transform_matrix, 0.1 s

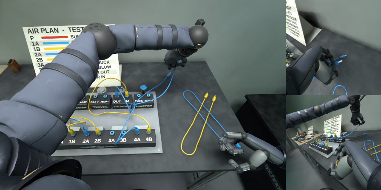R 341 -119 103, -58 65 -48, 62 74 26, 13, tips 17 27 107, 18 67 107, 6 43 75, -10 40 66, -21 39 59. L 687 125 111, 33 -23 -92, -10 -97 21, 1, tips 18 -34 106, 20 -56 108, 6 -44 65, -10 -40 58, -21 -40 53. Base. Head 26 49. Camera 120 34 526, 59 29 -75, 44 -90 0
right matrix: -0.526 0.620 -0.583 0.341 0.150 0.742 0.654 -0.119 0.837 0.257 -0.483 0.103; gripper: 0.013; thumb: 0.017 0.027 0.107; index: 0.018 0.067 0.107; middle: 0.006 0.043 0.075; ring: -0.010 0.040 0.066; little: -0.021 0.039 0.059
left matrix: 0.939 -0.104 0.328 0.687 -0.026 -0.972 -0.235 0.125 0.343 0.212 -0.915 0.111; gripper: 0.001; thumb: 0.018 -0.034 0.106; index: 0.020 -0.056 0.108; middle: 0.006 -0.044 0.065; ring: -0.010 -0.040 0.058; little: -0.021 -0.040 0.053
base: 0.000 0.000 0.000
head: 0.452 0.852

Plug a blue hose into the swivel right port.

right matrix: -0.526 0.620 -0.582 0.341 0.150 0.742 0.654 -0.119 0.837 0.257 -0.483 0.103; little: -0.021 0.039 0.060
left matrix: 0.959 -0.005 0.285 0.664 0.117 -0.905 -0.409 0.105 0.260 0.425 -0.867 0.161; gripper: 0.000; thumb: 0.019 -0.048 0.099; index: 0.021 -0.043 0.100; middle: 0.006 -0.045 0.063; ring: -0.010 -0.041 0.057; little: -0.021 -0.041 0.052
